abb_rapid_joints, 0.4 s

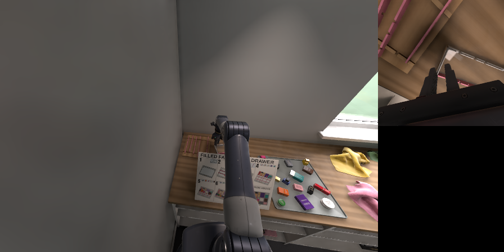R joints 7 74 39 1 66 -52, 696 -74 88, 0 1 -100, 71 -70 0, 18. Torso joints 589. Base. Camera 27 152 825, 77 -1 -64, -1 -100 0
MoveAbsJ [6.8,74.1,39.3,0.5,66.4,-52.2], vmax, fine, tool0;
g_MoveTo 18.4;
Set_torso [589.2];
Set_base [0.0,0.0,0.0];

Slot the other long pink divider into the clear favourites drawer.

MoveAbsJ [-0.2,76.9,32.5,0.6,70.3,-11.7], vmax, fine, tool0;
